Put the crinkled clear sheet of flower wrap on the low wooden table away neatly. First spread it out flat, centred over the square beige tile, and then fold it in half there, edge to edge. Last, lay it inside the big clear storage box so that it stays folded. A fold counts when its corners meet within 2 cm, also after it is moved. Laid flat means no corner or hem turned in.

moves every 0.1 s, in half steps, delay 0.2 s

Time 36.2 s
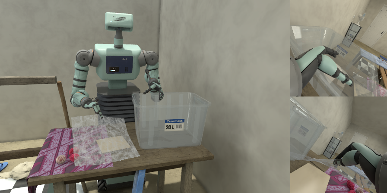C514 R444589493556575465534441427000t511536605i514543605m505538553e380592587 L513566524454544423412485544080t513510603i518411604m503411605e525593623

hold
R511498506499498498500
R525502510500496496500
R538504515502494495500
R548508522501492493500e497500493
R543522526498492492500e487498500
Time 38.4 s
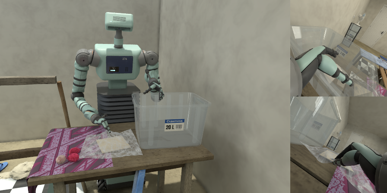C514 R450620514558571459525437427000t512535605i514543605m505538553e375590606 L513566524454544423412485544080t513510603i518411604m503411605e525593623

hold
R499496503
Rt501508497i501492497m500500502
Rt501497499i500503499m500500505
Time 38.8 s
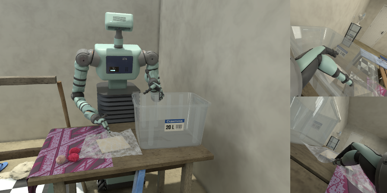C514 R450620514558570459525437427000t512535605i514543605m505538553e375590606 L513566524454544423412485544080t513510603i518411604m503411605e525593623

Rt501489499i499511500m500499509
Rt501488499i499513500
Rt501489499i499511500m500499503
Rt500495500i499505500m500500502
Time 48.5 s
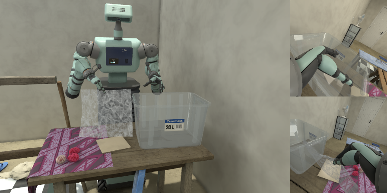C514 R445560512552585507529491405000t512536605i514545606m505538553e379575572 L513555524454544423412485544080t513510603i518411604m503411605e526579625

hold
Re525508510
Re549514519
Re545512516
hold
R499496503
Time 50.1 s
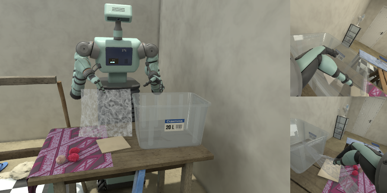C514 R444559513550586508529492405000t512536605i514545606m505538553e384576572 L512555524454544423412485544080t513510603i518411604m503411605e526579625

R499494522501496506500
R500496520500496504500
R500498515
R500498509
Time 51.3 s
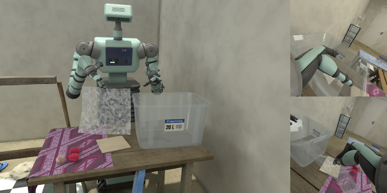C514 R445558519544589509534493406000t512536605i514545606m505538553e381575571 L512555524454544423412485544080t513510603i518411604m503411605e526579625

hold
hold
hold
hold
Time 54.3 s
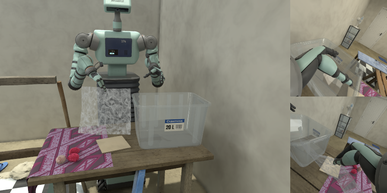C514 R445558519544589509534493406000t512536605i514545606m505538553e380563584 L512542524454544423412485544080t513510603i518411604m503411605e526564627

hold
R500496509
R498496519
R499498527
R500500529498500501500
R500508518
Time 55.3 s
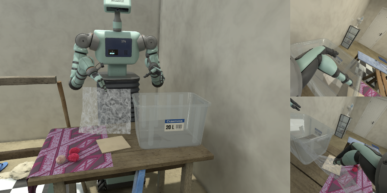C514 R444561524544590509534493406000t512536605i514545606m505538553e379564591 L513542524454544423412485544080t513510603i518411604m503411605e526564627

hold
hold
hold
hold
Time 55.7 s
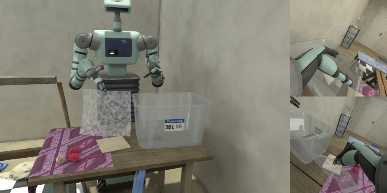C514 R445563523544590509534493406000t512536605i514545606m505538553e378564591 L513542524454544423412485544080t513510603i518411604m503411605e526564627

hold
hold
hold
R498498501498502501500
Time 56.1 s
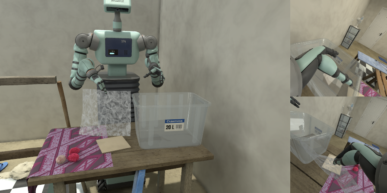C514 R444563523544590509534493406000t512536605i514545606m505538553e378564591 L512542524454544423412485544080t513510603i518411604m503411605e526564627

R500498500494502501500
R499498498486500502500
R498500496478500501500
R499502494475500498500
R498504490473500495500
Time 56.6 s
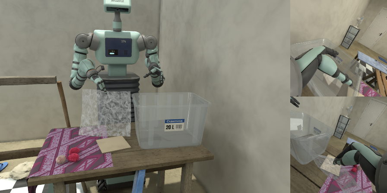C514 R444563523543590501533486407000t512536605i514545606m505538553e378564594 L513542524454544423412485544080t513510603i518411604m503411605e526564627

R498504486477500489500
R497504484479498483500
R495506480479500483500
R497508479479502488500
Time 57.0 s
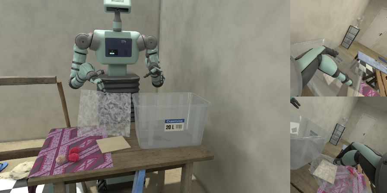C514 R444564519548587486532467411000t512536605i514545606m505538553e373564600 L513542524454544423412485544080t513510603i518411604m503411605e526564627

R500510480478504490500
R501510479479504492500
R502514481480504494500
R502520486480504494500
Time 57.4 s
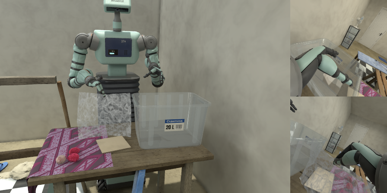C514 R444566514555579471527451417000t512536605i514545606m505538553e372563603 L512542524454544423412485544080t513510603i518411604m503411605e526564627

R502522490480502494500
R501522493481500493500
R500516496487500495500
R499510498492502497500
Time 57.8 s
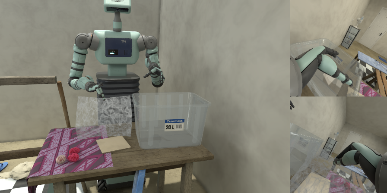C514 R445570510557572460524439424000t512536605i514545606m505538553e372563604 L513542524454544423412485544080t513510603i518411604m503411605e526564627

R500504500495500498500
R500498500497500499500
hold
hold
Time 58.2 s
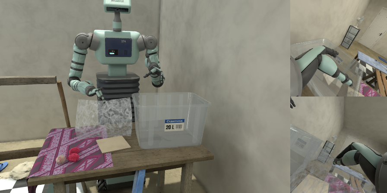C514 R445573509559567455522433429000t512536605i514545606m505538553e371563604 L513542524454544423412485544080t513510603i518411604m503411605e526564627

hold
hold
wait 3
R499500503498500501500 L495496503501502497500t500499500i500501500m500501500
R499504503496498500500 L489494505501506493500t500498501i500502501m500503500
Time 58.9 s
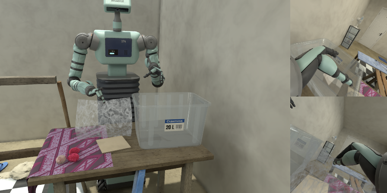C514 R445573509559567455522433429000t512536605i514545606m505538553e371563604 L512542524454544423412485544080t513510603i518411604m503411605e526564627

R499504503496498500500 L484492508500510487500t500497501m500501500
R501504502496500500500 L476492511500514480500t500491502i500506502m500505500
R502510504493500499500 L468490513502518475500t500494501i500506501
R500516504489498501500 L465488514502522471500t500495500i500507500m500507500
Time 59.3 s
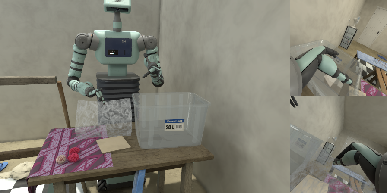C514 R445575509559566453522431431000t512536605i514545606m505538553e370563604 L509542525453549426414494551080t513506604i518414605m503413605e528563627

R499518503487496501500 L463488515502522471500t500498499m500505500e529488486
R499518503489496501500 L462488513502522471500t500495499i500503499m500507500
R499518503488498499500 L464490512502524471500i500504500
R499518503487498500500 L463492511502524471500t500493500i500507500m500507500
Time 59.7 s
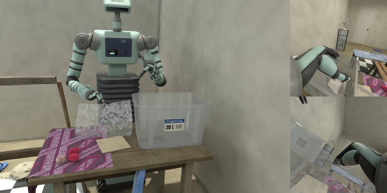C514 R445579509560562449524426438000t512536605i514545606m505538553e367562602 L501540528455561435424512564066t513500604i518421605m504421605e533561624

R500518500487498501500 L460494510502522471500t500494500i500505500
R500520500487500501500 L460494510502522471500t500492500i500506500m500507500
R501520502487500500500 L461496507502522471500t500495500i500506500m500510500
R500518500487498500500 L460498505502522471500t500493500i500507500m500507500e514486465
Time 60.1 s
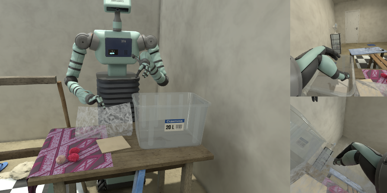C514 R445584509560557444525420445000t512536605i514545606m505538553e367562601 L493539531460571443440527576052t513492604i518428605m504428605e536559618

R499518498487500500500 L460500503503524472500t500490500i500511500m500509500
R502520499487500500500 L460502503503524472500t500489500i500507500m500507500
R502520499488500499500 L460502503502522471500t500490500i500506500
R499518498489500501500 L459502502502522471500t500490500i500507500m500507500
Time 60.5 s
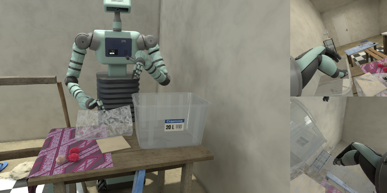C514 R445588509560551439525415453000t512536605i514545606m505538553e368562599 L485540531466580450459536584034t513484604i518438605m504437605e538557612

R501516497489500501500 L458504500502522471500t500492500i500508500
R502516499488500499500 L460506499500522471500t500497500m500505500e498484457
R503512501491500500500 L462504500502520475500t500497500i500506500m500505500e499484461
R500506500494500501500 L470502501503518479500t500496500i500506500m500505500
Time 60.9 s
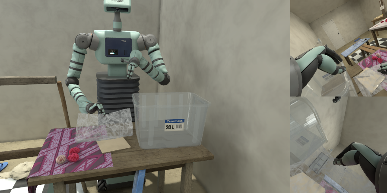C514 R445593508560545434524411462000t512536605i514545606m505538553e371563596 L475542531479587455485542589014t513473604i518447606m504445605e536554602

R500504500496500500500 L478500501501512484500i500506500m500505500
R501504502497500499500 L487500501500508491500t499496500i500506500m500505500
L495498503t499496500i500506500m500506500
R500498500498500501500 L499498503t500496500i500505500m500506500
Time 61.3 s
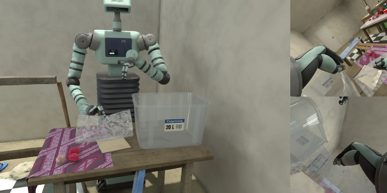C514 R445595507561542433524410465000t512536605i514545606m505538553e373563594 L470543531486590458499542591005t513469605i518453606m504451606e535552597

Lt500495500m500505500
Lt500498499i500503499m500501499
Lt501494498i500506498m500502499
Lt501490496i499508497m500503498
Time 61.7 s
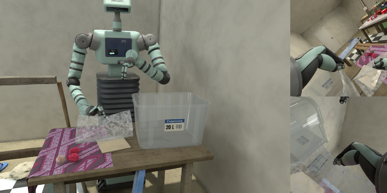C514 R445595507560542432524409465000t512536605i514545606m505538553e373563594 L470543531486590458500542591000t512466605i518457606m504457605e535552597

L499496503t501496499i499504499m500501500
L500494504
hold
Lt501496499i500503499
hold
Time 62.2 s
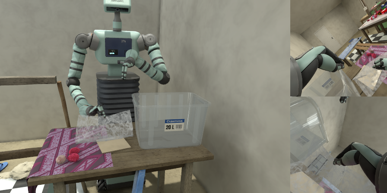C514 R445595507560542432524409465000t512536605i514545606m505538553e373563594 L470543531486590458500542591000t512466604i518459605m504458605e535552597

Li500502499
R501494502 L501500502
Re496508500 L501506502e501508497
Re490516502 L501512502t501496498e499518494
Re489524505 L500520500e497530493
R500494500e488528508 L500526500i500501500m500501500e495536494
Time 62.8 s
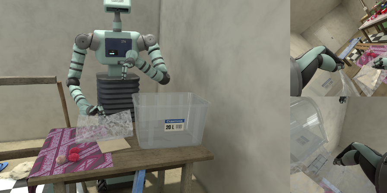C514 R445595507560542432525409465000t512536605i514545606m505538553e372564594 L470545531486590458500542591000t512466605i518460605m504458605e535554596

Re489532510 L501530502t501496499e495542494
Re488536508 L501532502500500500500i501500500e492548493
Re488540508 L499534503e491552491
Re488540508 L499536503i500501499e490554489
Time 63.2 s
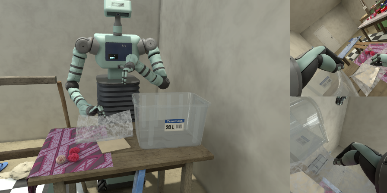C514 R445595507560543432525410465000t512536605i514545606m505538553e369571597 L470552531486590459500542591000t512466604i518459605m504458605e534563595

Re490540507 L501534502e491554491
Re494538505 L501530502e491550491
R501496502e495534503 L501528502e491546491
Re495530503 L499522503e491540491
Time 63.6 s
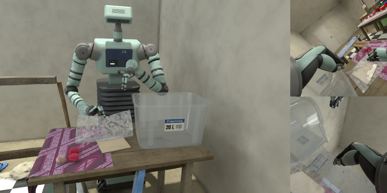C514 R445595507560543433525410465000t512536605i514545606m505538553e367580598 L470561531486590459500542591000t512466604i518460605m504458605e532575593

R499498503e496524502 L499516503e494530492
Re497516499 L502510504e496520495
R501498502 Le499510498
L499498503t500497499
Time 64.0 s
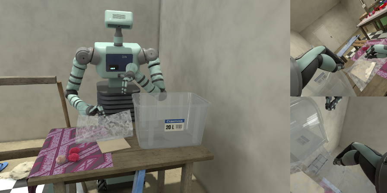C514 R445595507560542432525409465000t512536605i514545606m505538553e366585599 L470565531486590459500542591000t512466604i518460605m504458605e530582592

Li500499500
hold
Lt501497498
hold
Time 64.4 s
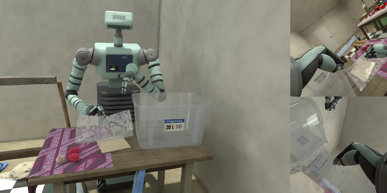C514 R445595507560542432524409466000t512536605i514545606m505538553e366586599 L470565531486590459500542591000t511466604i518460605m504458605e530583592

R501502502 L498500496498498501500
R501506502502502499500 L497502488498496501500
R500508500 L491508471500492504500
R502508499503502501500 L487514453499488507500
R502508499503502501500 L483520440498484510500
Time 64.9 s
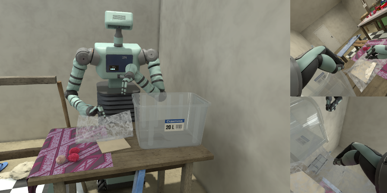C514 R445596507560542432524410465000t512536605i514545606m505538553e367586599 L469566529486590458497542591000t511467603i518460605m504458605e528583590

R500510500503502501500 L482524433497482512500e486488471
R500510500503502501500 L483530435497484512500
R502510499503502501500 L487538444496486511500
R502510499503502501500 L493542452497488508500
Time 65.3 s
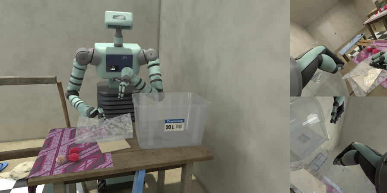C514 R445598507559544432524410462000t512536605i514545606m505538553e368587600 L466571515485588455483542589000t511467603i518460605m504458605e525581585

R502510499504502500500 L497548460497492508500
R502510499 L497550466497494508500e507494492
R500510500503502501500 L501548473496494506500e506494493
R500510500503502501500 L500544480498494505500e504498498
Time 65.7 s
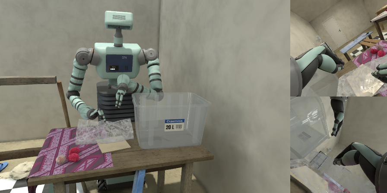C514 R445601506558546433523412460000t512536605i514545606m505538553e370587600 L464582504483586452473543586000t511467603i518460605m504458605e524580583

R502512499503502501500 L501540488
R502510499503502501500 L501538493
R501508502 L501538497
R501508502502502499500 L500538500
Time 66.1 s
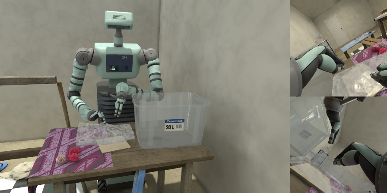C514 R445604506557548433523413457000t512536605i514545606m505538553e371588600 L464592500482585451469543585000t511467603i518460605m504458605e525580583

R502508499504502498500 L500538500
R502504499 L502534499e504498498
R500500500501500502500 L502526499e505498496
L501514502e502500499
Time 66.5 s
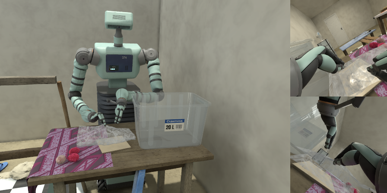C514 R446607505556549433522413455000t512536605i514545606m505538553e372588600 L464601499482585451469543585000t511467603i518460605m504458605e525580584

hold
hold
hold
R498498510 L496496502496500502500
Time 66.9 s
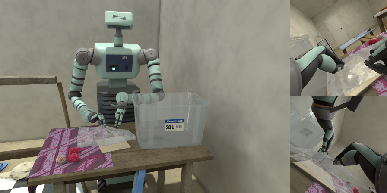C514 R446607505556549433523414455000t512536605i514545606m505538553e372588600 L464604499482585451469543585000t511467603i518460605m504458605e525580584

R497498517 L493496503493502503500
R497498521502500499500 L489496505491504504500
R495498522 L487494506488506503500
R494498525502498499500 L485494505485506505500
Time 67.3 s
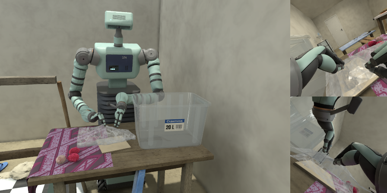C514 R445607508556550433523414455000t512536605i514545606m505538553e371587603 L462604499480583447470546584000t511467603i518460605m504458605e525580585

R494498525503498501500 L481494507484506508500
R494498525 L481494507486506507500
R495496522502500499500 L485494505486506504500
R494498520 L489496505488504503500
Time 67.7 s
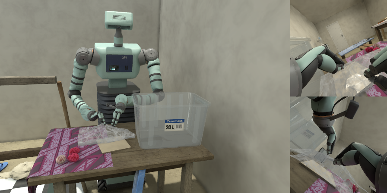C514 R443607513556551435523415453000t512536605i514545606m505538553e369586607 L458603500474575440471554579000t512466603i518459605m504458605e525581586

R495498518502498499500 L494496505493502503500
R499498512 L495496504496502502500
hold
hold
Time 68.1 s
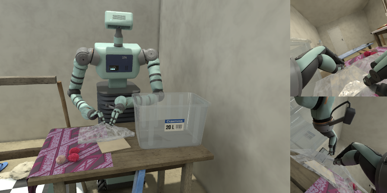C514 R443607517557552436523415452000t512536605i514545606m505538553e368585610 L456602501471571436472558577000t512466603i518459605m504458605e525581586

hold
Li500500499
Lt501496499
Lt501496500
L503494505499502498500
L506490513499504494500t501496499
L514486525500508487500t501498499i500498500m500499499e529492500
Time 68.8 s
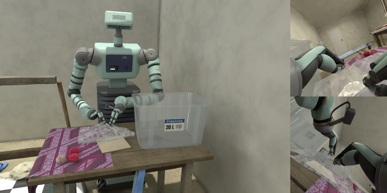C514 R443607517557552436523415452000t512536605i514545606m505538553e368585610 L456602501471571436473558577000t511466604i518460605m504458605e526581586

L517480536500510482500t501500500i501493502m500497500e540488501
L519476544500514476500t500505500i501491501m500494500
L518476549502516471500t500503500i501491501m500496500
R500492500503500501500 L513480547502518471500t500505500i500491500m500495500
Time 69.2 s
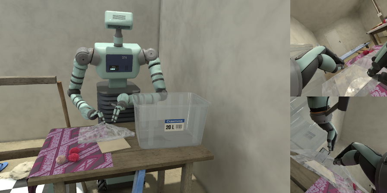C514 R443607517557552436523415452000t512536605i514545606m505538553e368585609 L460599508476575438487561578000t512467604i519456606m504456605e534579587

R501486497504500500500 L505486544502518471500t501503500i500496499
R502482495507498501500 L499488540501518469500t501504500i499497499m500495500
R503478492509498500500 L494490540501518469500i499498500e517484485
R503476492509498500500 L492494539502516471500t500504500i499497500m500496500e512484483
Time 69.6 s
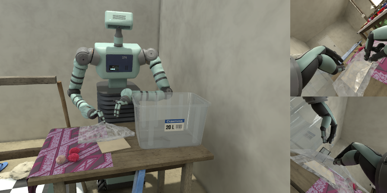C514 R443605516557554438524417450000t512536605i514545606m505538553e367585609 L461596518486580441512560579010t512472604i518449605m504450605e541576587

R503474492509498500500 L490496536502516471500i500497500m500496500
R501474493509498500500 L487498535501518469500t500503501i500497500m500496501
R501476493509498500500 L488502530502518471500t501503500i500497500
R503476492509498500500 L490504522502518471500t501503500i500497500m500497500
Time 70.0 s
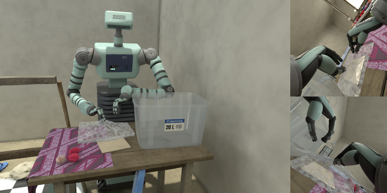C514 R443601514558558443525421444000t512536605i514545606m505538553e366585608 L460595526498582443536554576018t512476604i518445605m504445605e542574584

R503476492509498500500 L492508517502518471500
R502480495507498501500 L493516510502518471500m500498500e496480469
R500484496506498499500 L496522500502516471500i500499500e496476464
L500530485501516469500
